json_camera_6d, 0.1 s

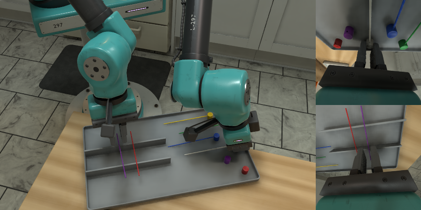R -90 67 723, 6 82 57, -97 19 -16, 14. L 192 88 755, 32 60 73, 1 -77 63, 13. Camera 659, 0 -65 -76
{"right": {"position": [-0.090, 0.067, 0.723], "rotation": [0.240, 0.543, -0.805, -0.969, 0.186, -0.163], "gripper": 0.014}, "left": {"position": [0.192, 0.088, 0.755], "rotation": [-0.949, 0.192, 0.251, 0.010, -0.775, 0.632], "gripper": 0.013}}

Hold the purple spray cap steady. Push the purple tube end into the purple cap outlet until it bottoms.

{"right": {"position": [-0.090, 0.067, 0.723], "rotation": [0.240, 0.543, -0.805, -0.969, 0.187, -0.163], "gripper": 0.014}, "left": {"position": [0.192, 0.088, 0.755], "rotation": [-0.949, 0.192, 0.250, 0.010, -0.775, 0.632], "gripper": 0.028}}
